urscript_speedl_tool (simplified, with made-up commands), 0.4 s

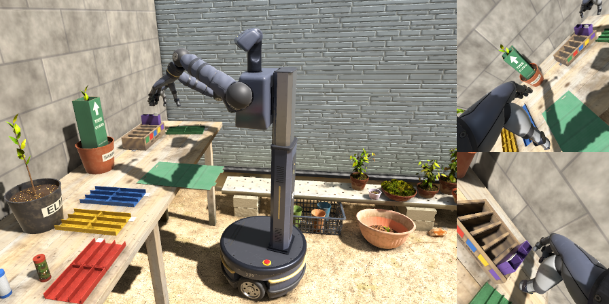R -462 489 1982, -11 99 13, -99 -10 -9, 47, tips 15 4 125, 15 90 126, 6 44 72, -10 41 63, -22 39 57. L -281 337 1377, 0 100 0, 93 0 -38, 96, tips 15 12 123, 21 -106 124, 4 -106 125, -13 -107 122, -28 -104 102. Base. Camera 688, -1 39 92, 100 4 0

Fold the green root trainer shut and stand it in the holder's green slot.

right: speedl(in_tool([0.003, -0.155, 0.024, -0.44, -0.37, -0.97]), a=5)
right: rq_move(128)
right: set_thumb([0.000, 0.000, 0.000])
right: set_index([0.000, 0.000, 0.000])
right: set_middle([0.000, 0.000, 0.003])
right: set_ring([0.000, -0.002, 0.002])
right: set_little([0.001, -0.002, 0.003])
left: speedl(in_tool([0.000, 0.000, 0.000, 0.00, 0.00, 0.00]), a=5)
left: rq_move(0)
left: set_thumb([0.000, 0.000, 0.000])
left: set_index([0.000, 0.000, 0.000])
left: set_middle([0.000, 0.000, 0.000])
left: set_ring([0.000, 0.000, 0.000])
left: set_little([0.000, 0.000, 0.000])
set_base([0.000, 0.000, 0.000])
